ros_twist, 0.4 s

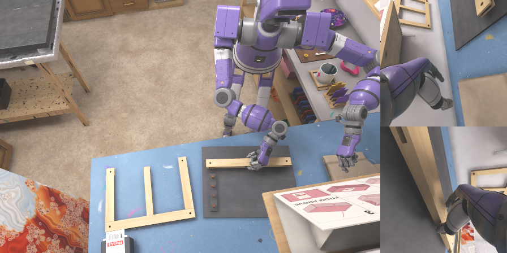R 561 -3 46, 11 -69 -72, 99 16 0, 22, tips 15 20 124, 16 70 125, 6 43 70, -10 40 62. L 560 400 166, 45 55 -71, -77 63 0, 32, tips 15 -15 124, 15 -79 125, 6 -43 74, -10 -41 66. Base. Camera 1067 -157 1230, -49 -12 -87, -16 99 -4

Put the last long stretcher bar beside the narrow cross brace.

right_twist: {linear: {x: 0.023, y: -0.100, z: 0.140}, angular: {x: 0.01, y: -0.01, z: 0.32}}
right_gripper: {position: 0.006}
right_thumb: {thumb_x: 0.000, thumb_y: 0.018, thumb_z: -0.004}
right_index: {index_x: 0.000, index_y: -0.021, index_z: -0.007}
right_middle: {middle_x: 0.000, middle_y: 0.000, middle_z: -0.007}
right_ring: {ring_x: 0.000, ring_y: 0.000, ring_z: -0.006}
left_twist: {linear: {x: 0.000, y: 0.000, z: 0.000}, angular: {x: 0.00, y: 0.00, z: 0.00}}
left_gripper: {position: 0.032}
left_thumb: {thumb_x: 0.000, thumb_y: 0.000, thumb_z: 0.000}
left_index: {index_x: 0.000, index_y: 0.000, index_z: 0.000}
left_middle: {middle_x: 0.000, middle_y: 0.000, middle_z: 0.000}
left_ring: {ring_x: 0.000, ring_y: 0.000, ring_z: 0.000}
cmd_vel: {linear: {x: 0.000, y: 0.000}, angular: {z: 0.000}}
